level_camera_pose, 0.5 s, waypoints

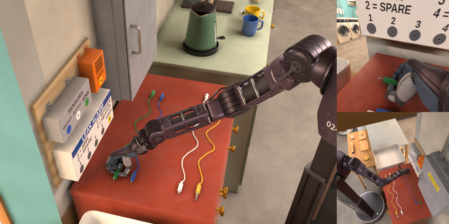R -167 993 815, -21 84 -51, -93 0 38, 3, tips 15 27 90, 16 49 91, 5 36 62, -8 34 55, -18 33 50. Base. Camera 991, 0 66 75, 100 0 0
R458748454479584449407500538003t500500500i500500500m500500500r500500500l500500500 B500500500

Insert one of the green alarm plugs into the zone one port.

R459740453480581445409505541000t501508496i501491496m500500495r500500496l501500497
